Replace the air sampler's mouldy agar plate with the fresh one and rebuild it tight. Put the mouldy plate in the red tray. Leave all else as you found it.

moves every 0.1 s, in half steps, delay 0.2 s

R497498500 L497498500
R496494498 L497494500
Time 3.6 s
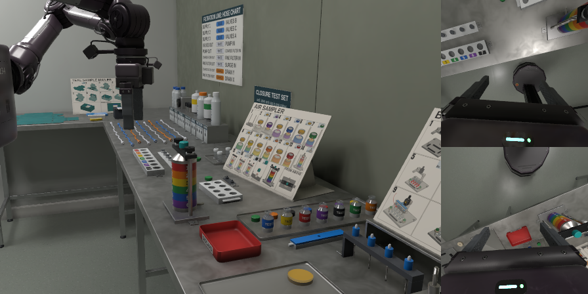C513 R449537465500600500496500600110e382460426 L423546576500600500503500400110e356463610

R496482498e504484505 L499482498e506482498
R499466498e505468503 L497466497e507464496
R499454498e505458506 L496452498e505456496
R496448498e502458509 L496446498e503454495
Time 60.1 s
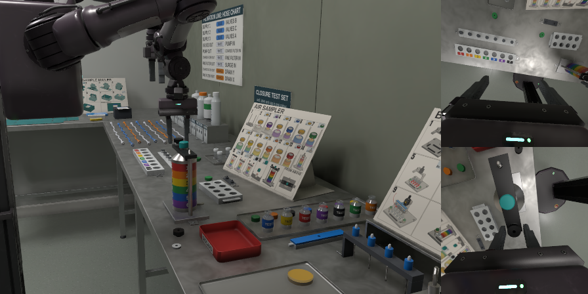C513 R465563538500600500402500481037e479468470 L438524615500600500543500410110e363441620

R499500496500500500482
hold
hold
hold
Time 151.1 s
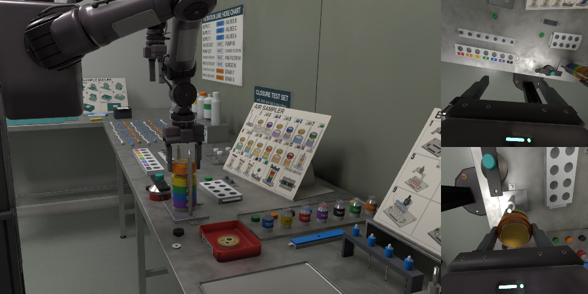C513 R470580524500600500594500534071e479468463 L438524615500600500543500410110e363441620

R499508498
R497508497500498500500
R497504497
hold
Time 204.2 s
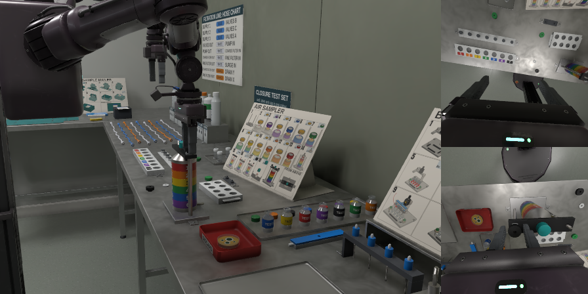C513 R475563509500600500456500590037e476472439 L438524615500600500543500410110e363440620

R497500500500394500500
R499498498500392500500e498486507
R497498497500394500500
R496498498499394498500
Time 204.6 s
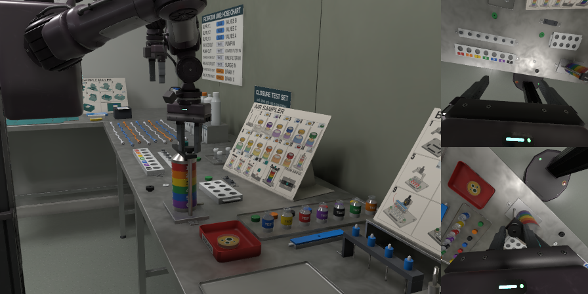C513 R476563509500600500405500530037e476470439 L438524615500600500543500410110e363440620

R497500500499394498500e499486511
R499500498500394500500
R499498498500394500500
R499498498500394500500e496484508
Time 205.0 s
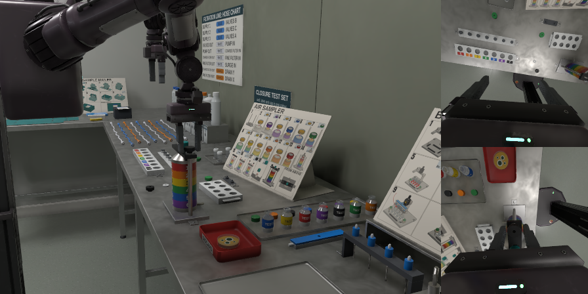C513 R475563509500600500413500450037e475467441 L438524615500600500543500410110e363440620

R499500498500394500500
R499498498500394500500
R497498497500394500500e495486507
R497498500502394499500
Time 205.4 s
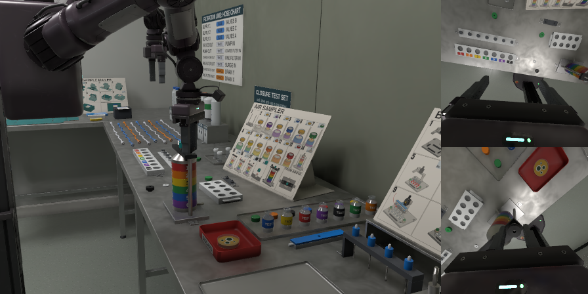C513 R476563509500600500477500403037e474464441 L438524615500600500543500410110e363440620

R497498500502394499500e501502502
R499498498500394500500
R499500498500394500500
R499500498500394500500
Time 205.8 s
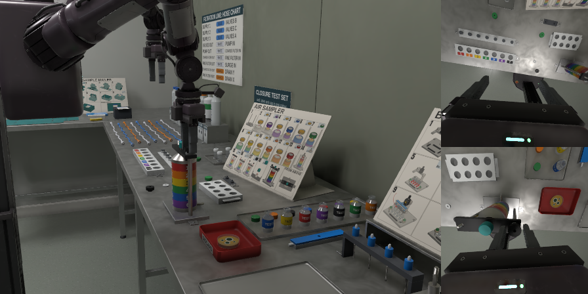C513 R475563509500600500556500417037e473462442 L438524615500600500543500410110e363440620

R499498498500394500500e503508500
R499498498500394500500
R497500497500394500500
R497500500500392500500e503500503
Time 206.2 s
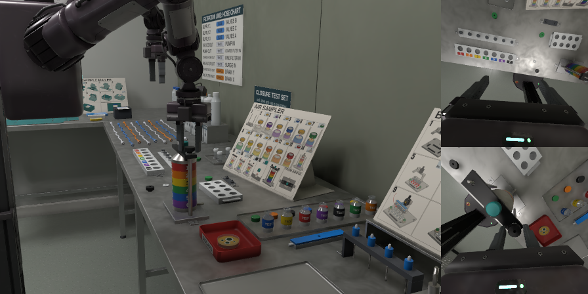C513 R475563509500600500599500484037e473462442 L438524615500600500543500410110e363441620

R499498498500394500500
R499498498500394500500
R499498498500394500482
R497500497500394500500
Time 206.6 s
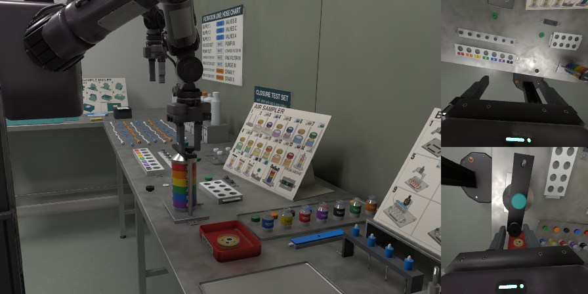C513 R476563509500600500578500562037e473462442 L438524615500600500543500410110e363441620

R496500498500400500500
R497498500500440500500
R496498498500480500500
hold
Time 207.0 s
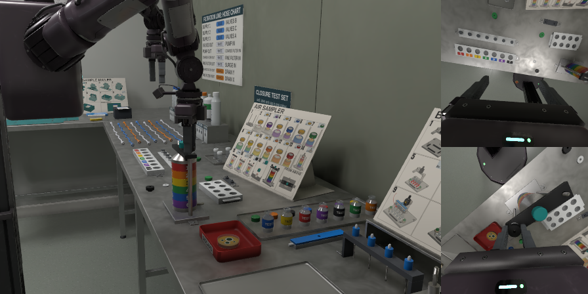C513 R476563509500600500515500599026e472460443 L438524615500600500543500410110e363441620

hold
R496498498500500500490
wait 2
R496498498500546500500
R496498498500592500500
R496498498500608500500
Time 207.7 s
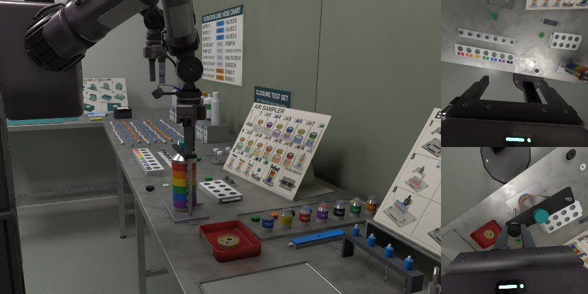C513 R476563509500600500511500599026e472460443 L438524615500600500543500410110e363441620

R496498498500608500500e506512498
R496498498502608499500
R496498498502608499500
R496498498500608500500e506512498
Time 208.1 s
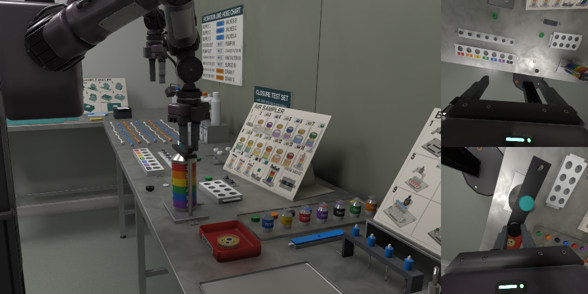C513 R476563509500600500576500565026e473463442 L438524615500600500543500410110e363441620

R497498500500608500500
R497498500502608499500
R499498498502608499500e503510500
R499498498500606500500
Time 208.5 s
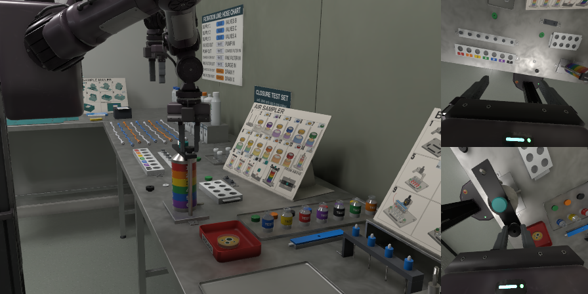C513 R476563509500600500599500488026e475466441 L438524615500600500543500410110e363440620

R499498498500606500500
R499498498500608500500
R499498498500608500500e504508502
R499498498500606500500e499494506
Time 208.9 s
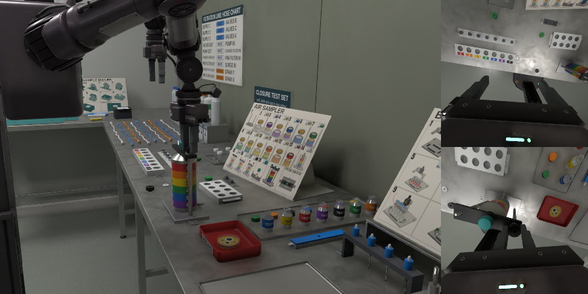C513 R476563509500600500559500419026e475469440 L438524615500600500543500410110e363440620

R499498498500606500500e498488507
R497498497500606500500
R497498497500606500500
R497498497500606500500e504510502
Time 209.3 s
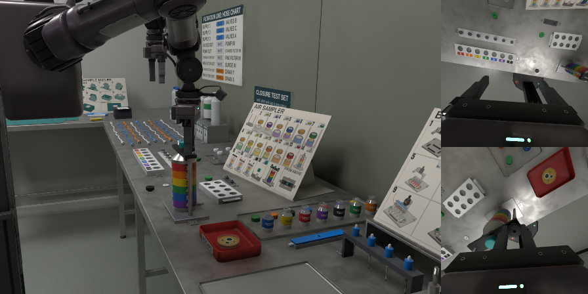C513 R475563509500600500480500402026e475469440 L438524615500600500543500410110e363441620

R497498497500608500500e499490508
R497498497500608500500e498486507
R497498497500608500500
R497498497500608500500
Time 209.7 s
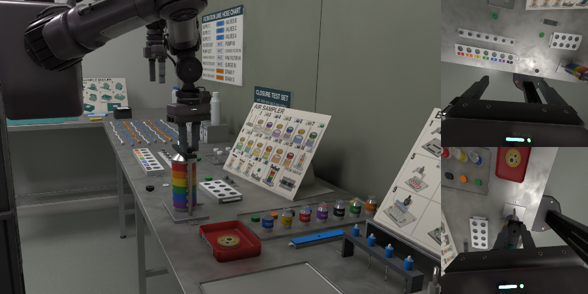C513 R476563509500600500415500448026e475469440 L438524615500600500543500410110e363440620

R497498497500604500500e503506500
R497498497500472500500
hold
hold
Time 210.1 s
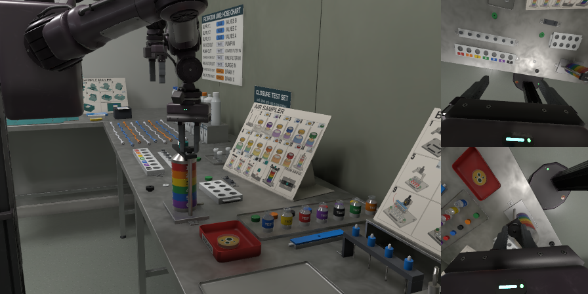C513 R476563509500600500403500524027e476470439 L438524615500600500543500410110e363440620

hold
hold
R498500501500536500500
R498500501500576500500e501492507
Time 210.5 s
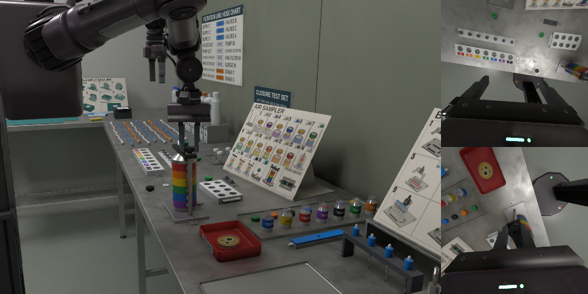C513 R476563509500600500400500495026e475469439 L438524615500600500543500409110e363440620

R499500498502592499500
R499498498502588499500e500502500
R497498497500554500500
R497498497500520500500
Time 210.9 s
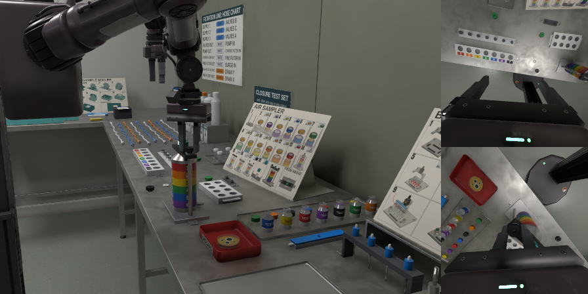C513 R476563509501600500408501538027e475469440 L438524615500600500543500410110e363440620

hold
hold
R499498498500504500516
hold
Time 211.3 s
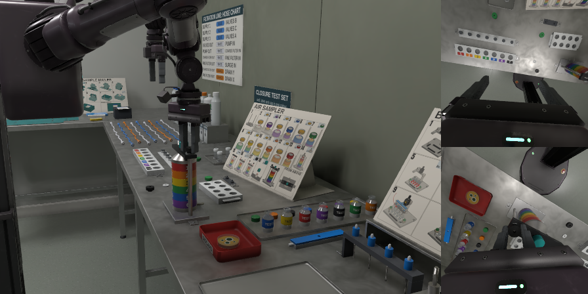C513 R476563509500600500419500558026e475469440 L438524615500600500543500410110e363440620

hold
hold
hold
hold
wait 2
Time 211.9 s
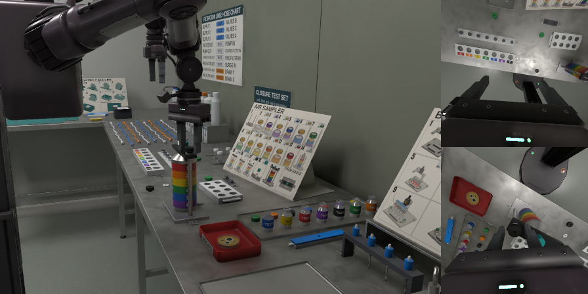C513 R476563509500600500419500559042e475469440 L438524615500600500543500410110e363440620

R496480498
R495462504500498500500e491474502
R489458525500490500500e495464525
R478466546500480500500e503470551
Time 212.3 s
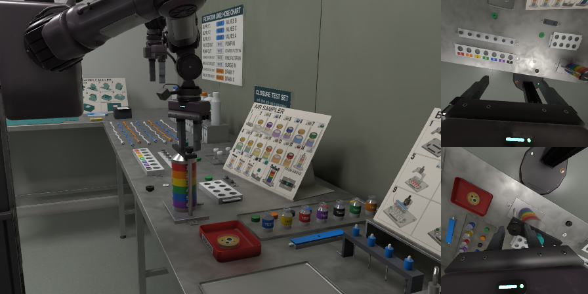C513 R476560509500600500419500559042e475469439 L438524615500600500543500410110e363440620

R472484570500472500500e513480572
R466502582500466500500e514488589
R466508582500466500500e509494593
R467510579500466500500e504496590
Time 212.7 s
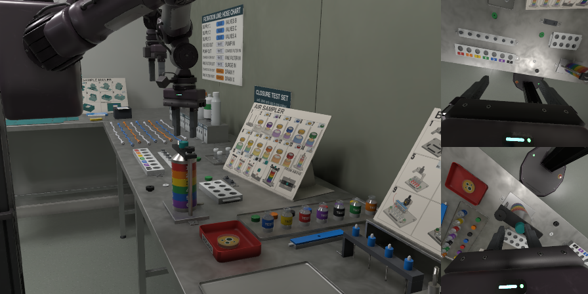C513 R471555521500600500410500545042e475462449 L438524615500600500543500410110e363440620

R467512579501464502500e500500591
R467516579501466502500e495506592
R468534575502470499500e493516589
R471554568502474499500e491530587
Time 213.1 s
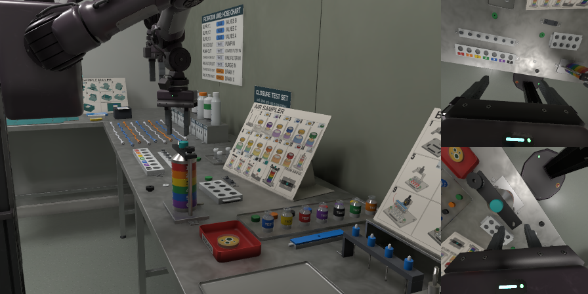C513 R464558540499600499402500519042e476461470 L438524616500600500543500410110e363440620

R474566563502474499500e490538583
R475572562503474500500e485542582
R476576559503474500500
R476576556502474499500
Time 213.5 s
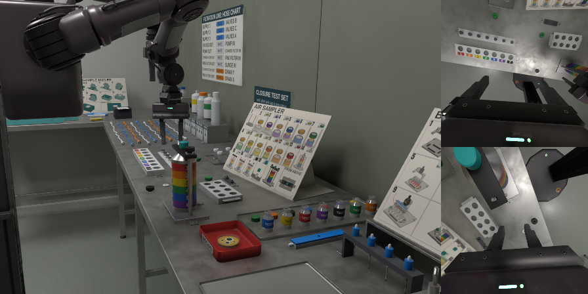C513 R457570556500600499400500497042e474466489 L438524616500600500543500410110e363440620

R476576559502476499500
R476574559500476500500
R479572556500476500500e467568558
R479566551502478499500e473582546
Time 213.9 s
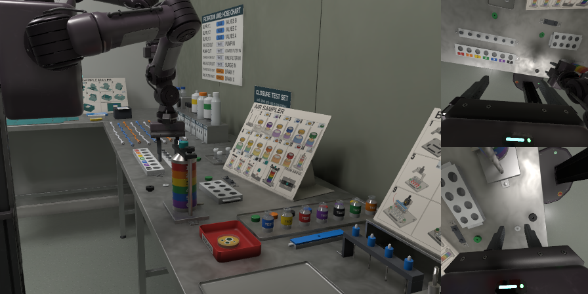C513 R452588570500600500403500478042e469477506 L438524616500600500543500410110e363440620

R485548535502484499500e479572531
R491530520502490499500e483548517
R496514508502494499500e489524506
hold
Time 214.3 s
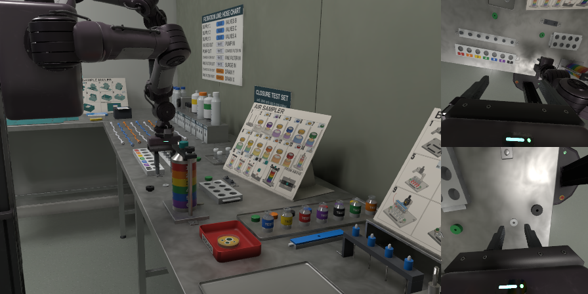C513 R448601581500600499407500464042e462493517 L438524616500600500543500410110e363440620

R500500497
hold
R499500496
R499512496
R500526497e494528502
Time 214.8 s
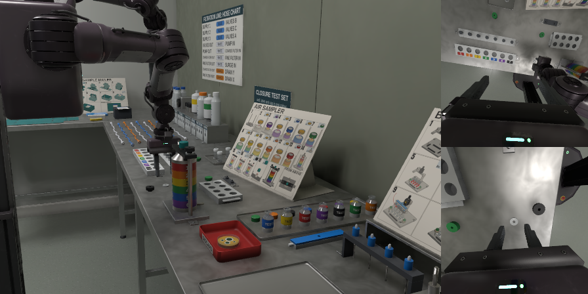C513 R448602582500600500408500462042e461496518 L438524615500600500543500409110e363440620

R500532497e494540499
R502532496
R502528496
R499520498e493526501
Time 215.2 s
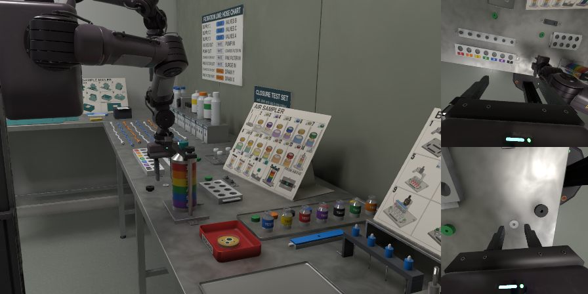C513 R448607582500600500408500462042e460501518 L438524616500600500543500410110e363440620

R497510497e496518501
hold
hold
R500498497500500500460
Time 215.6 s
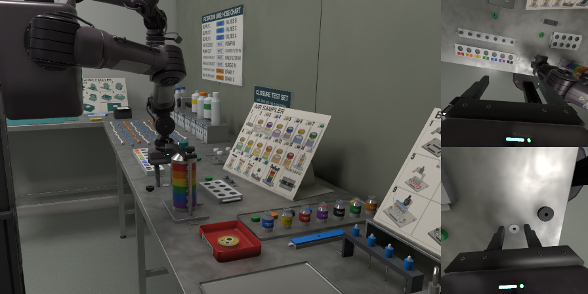C513 R448612582500600500408500462042e459506518 L438524616500600500543500410110e363440620

R499498498500500500460
R497498497500500500460
hold
R500498497500500500461
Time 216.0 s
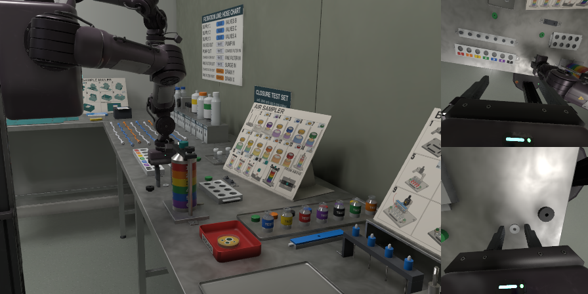C513 R448612582500600500408500462042e459505518 L438524616500600500543500410110e363440620

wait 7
R499498496
hold
hold
hold
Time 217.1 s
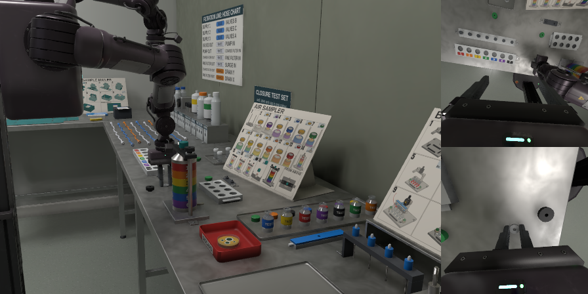C513 R448612581500600499408500462020e459505518 L438524616500600500543500410110e363440620

R501480494
R502460490
R508442478500490500500
R511430463500480500500
R516424450501474502500
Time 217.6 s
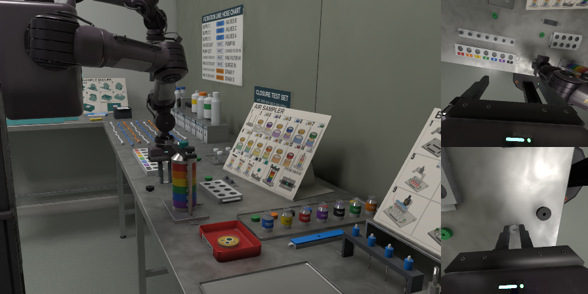C513 R449608581500600500408500462020e461503517 L438524616500600500543500410110e363440620

R518422444498470501500
R520422442498470501500e529434453
R518422444500470500500e525434448
R518424444500470500500
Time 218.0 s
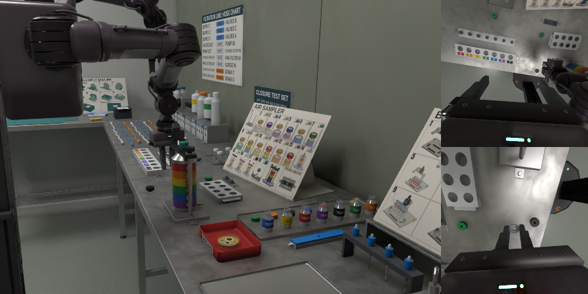C513 R452591571500600500417500445020e471491507 L438524615500600500543500410110e363440620

R520424442498470501500
R521424444498470501500
R521426444500470500500e503438443
R518432444500470500500e494430443
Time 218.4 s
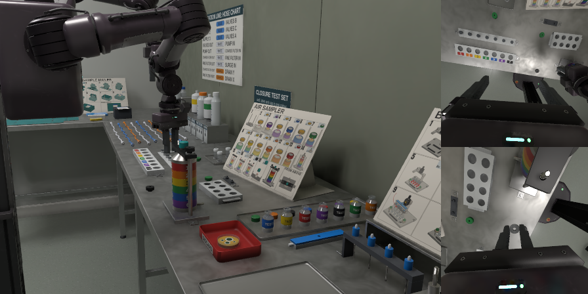C513 R457574559500600500432500427020e476477493 L438524616500600500543500410110e363440620

R518444444498470501500e494446443
R520470442498472501500
R520490445500474500500
R514502457500480500500
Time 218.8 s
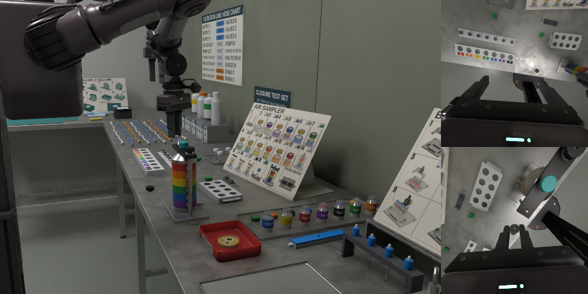C513 R462560547500600500451500413020e476463479 L438524615500600500543500410110e363440620

R508506472499486498500
R503504487
R499500496500498500500
hold
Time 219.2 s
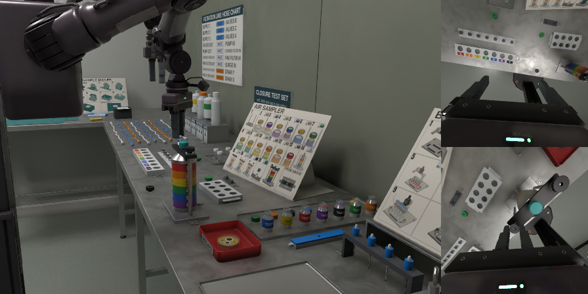C513 R465559538500600500465500406020e477462470 L438524615500600500543500410110e363440620

hold
hold
R499504498
R499508498
